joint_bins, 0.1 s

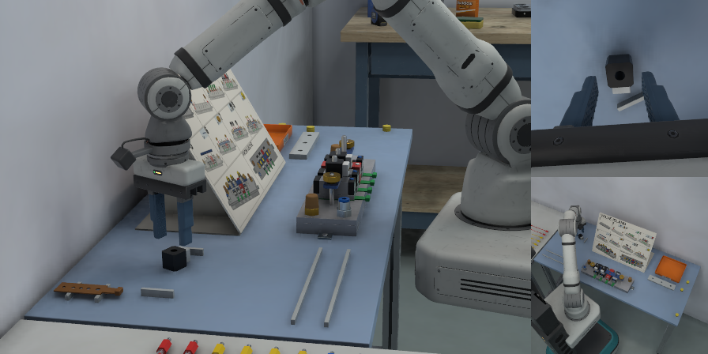R joints -42 37 88 0 55 -35, 500 402 57, 0 0 -100, 97 -22 0, 44. Torso joints 399. Camera -178 1516 566, 40 -86 -31, -91 -41 -2

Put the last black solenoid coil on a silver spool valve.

128 130 129 128 126 129 102 128
